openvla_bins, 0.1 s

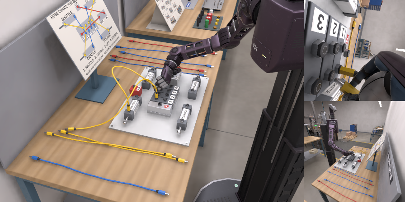R 18 -65 1460, -78 59 21, 22 57 -79, 3, tips 13 28 104, 13 49 104, 6 38 53, -8 37 46, -18 35 42. Base. Camera 1839, -1 -77 -64

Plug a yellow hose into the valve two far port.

129 129 129 128 128 128 0 128 128 128 128 128 128 128 128 128 128 128 128 128 128 128 128 128 128
